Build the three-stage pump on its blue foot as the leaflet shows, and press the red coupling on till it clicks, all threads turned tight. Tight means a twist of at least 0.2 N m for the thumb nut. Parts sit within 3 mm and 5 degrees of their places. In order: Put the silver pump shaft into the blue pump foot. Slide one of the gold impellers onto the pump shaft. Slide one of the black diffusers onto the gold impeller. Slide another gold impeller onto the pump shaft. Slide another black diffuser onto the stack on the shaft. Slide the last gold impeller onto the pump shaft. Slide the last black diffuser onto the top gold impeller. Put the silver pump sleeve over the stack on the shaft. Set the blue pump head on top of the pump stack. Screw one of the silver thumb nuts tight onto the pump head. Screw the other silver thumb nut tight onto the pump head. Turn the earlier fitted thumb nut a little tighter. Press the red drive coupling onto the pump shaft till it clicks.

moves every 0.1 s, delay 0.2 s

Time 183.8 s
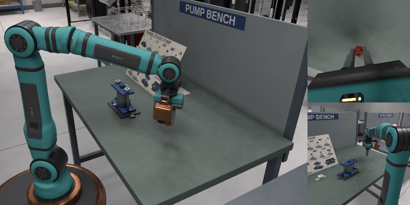C528 R518659504500600500597500478024

R459474545500495500500
R459474545501495500500
R459473545501495501500
R460473545501495501500
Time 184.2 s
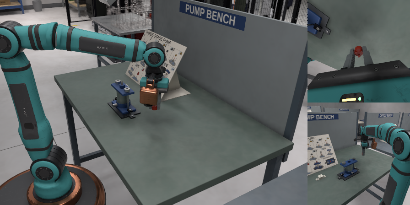C528 R502649522501600499599499484024

R460473545501495501500
R460474545501495500500
R459474545501495500500
R460474545501495500500
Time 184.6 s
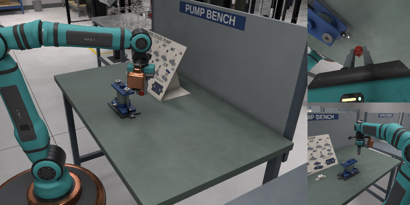C528 R490641536500600499599500490024

R461475543501495501500
R464476540501495501500
R472482531501496501500
R481489521
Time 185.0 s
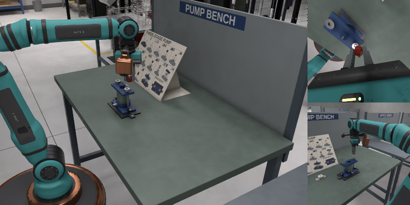C528 R476632551501600499600499496024

R490495511
hold
hold
hold
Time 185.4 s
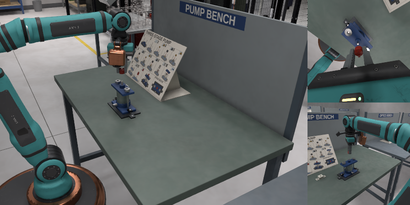C528 R468628560500600500600500499024

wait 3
R499499499
hold
hold
R499505499
R499512499
R499520499
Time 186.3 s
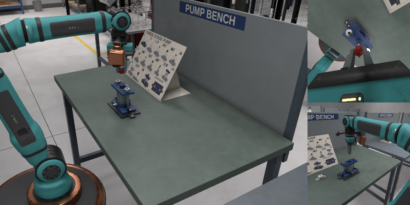C528 R468628560500600500600500499024

R499523500
R499521500
R499517500
R499514499
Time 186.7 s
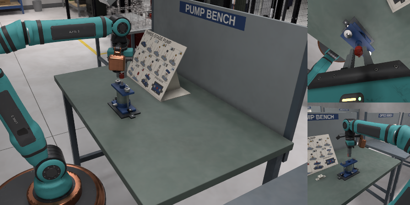C528 R468635560500600500600500499024

R499513499
R500512499
R500512500
R500511500
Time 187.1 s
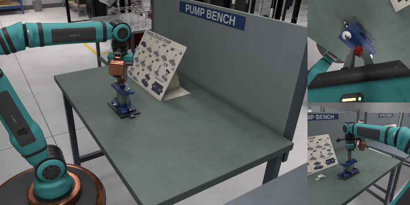C528 R468640560500600500600500499024

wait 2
R500503499
R500500499
R500497499
R499494500
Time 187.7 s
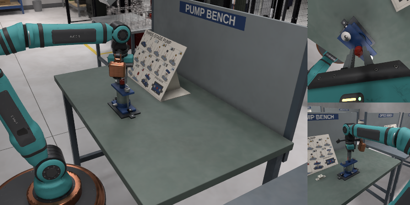C528 R468641560500600500600500499024

R499493500
hold
hold
hold
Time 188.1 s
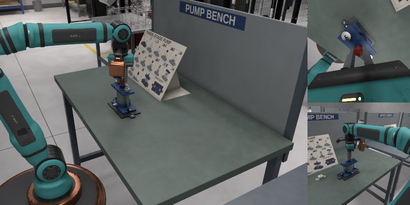C528 R468640560500600500600500499024

R500500500
R500503500
hold
R499501499500500500526
hold
